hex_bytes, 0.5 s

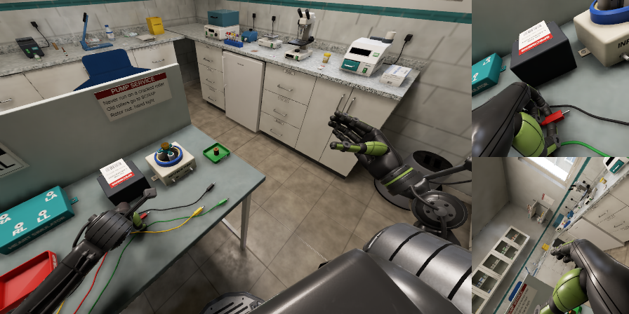R 232 249 333, -91 -18 38, 39 -3 92, 96, tips 15 -12 123, 21 106 124, 4 106 125, -13 107 122, -28 104 102. L -310 560 261, 12 98 15, 78 0 -63, 1, tips 18 -34 106, 19 -56 108, 6 -44 66, -10 -40 58, -21 -40 53. Base. Camera 555, 0 71 70, 100 0 0

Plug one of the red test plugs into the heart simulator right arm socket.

7F880C81180080080000080080080080080080080080080080080080080080080081676835B89C75C965FFF7F585282C7E87BC8388017F37EA7FE7E68017FA7F07F78057FE800
